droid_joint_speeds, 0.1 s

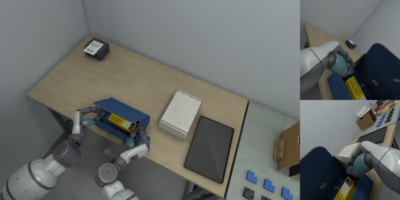R joints 25 30 -53 115 -45 -75 158, 637 -77 119, 87 38 -30, 40 -92 0, 0, tips 21 43 153, 29 64 155, 6 64 152. L joints 4 12 -20 117 -48 -48 135, 632 145 118, 88 -37 -30, -39 -92 -1, 4, tips 21 -43 154, 31 -70 157, 6 -65 153. Torso joints 544. Base. Camera 284 -232 987, 52 18 -84, 45 -89 8

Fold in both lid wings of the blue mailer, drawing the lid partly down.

[0.00, 0.00, 0.00, 0.00, 0.00, 0.00, 0.00, 1.00, 0.000, 0.000, 0.000, 0.000, 0.000, 0.000, 0.000, 0.000, 0.000, 0.00, 0.00, 0.00, 0.00, 0.00, 0.00, 0.00, 0.97, -0.002, 0.011, -0.004, 0.000, 0.000, 0.000, 0.000, -0.012, -0.005, 0.000, 0.000, 0.000, 0.00]
